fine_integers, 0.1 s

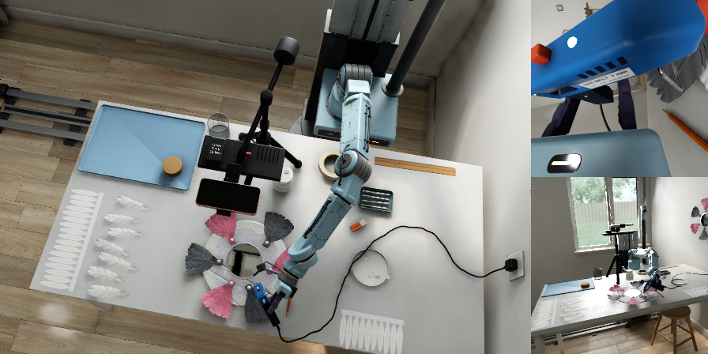R 924 -169 76, 88 -39 -28, -33 -6 -94, 53. Base. Camera 1151 -206 1617, -40 -3 -92, -18 98 4
92370,-16944,7615,-13403,16835,-14249,5297,0,0,0

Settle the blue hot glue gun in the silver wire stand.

92355,-16948,7687,-13411,16818,-14282,5096,-3,1,0
